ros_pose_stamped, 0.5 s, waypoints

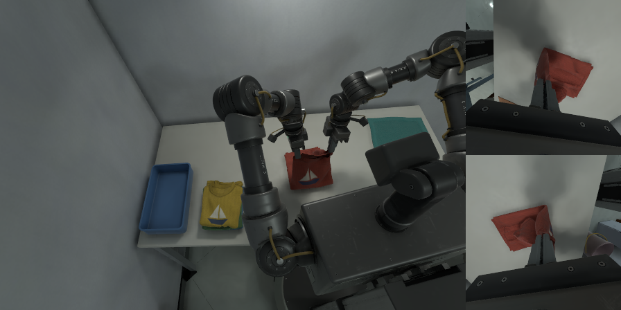R 423 -82 206, -21 14 -97, -97 7 22, 2. L 435 51 207, -24 -10 -97, 97 -13 -22, 3. Base. Camera -79 304 1074, 56 -1 -83, -22 -97 -14
right_pose: {position: {x: 0.4230, y: -0.0819, z: 0.2060}, orientation: {x: 0.670, y: -0.732, z: -0.124, w: 0.030}}
right_gripper: {position: 0.0022}
left_pose: {position: {x: 0.4349, y: 0.0510, z: 0.2068}, orientation: {x: -0.741, y: -0.659, z: 0.122, w: 0.043}}
left_gripper: {position: 0.0033}
base: {forward: 0.0000, left: 0.0000, turn_left: 0.000}

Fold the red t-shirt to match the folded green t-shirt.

right_pose: {position: {x: 0.4803, y: -0.0885, z: 0.1708}, orientation: {x: 0.667, y: -0.726, z: -0.154, w: 0.059}}
right_gripper: {position: 0.0000}
left_pose: {position: {x: 0.4900, y: 0.0447, z: 0.1715}, orientation: {x: -0.738, y: -0.654, z: 0.147, w: 0.075}}
left_gripper: {position: 0.0019}
base: {forward: -0.0001, left: 0.0000, turn_left: 0.000}
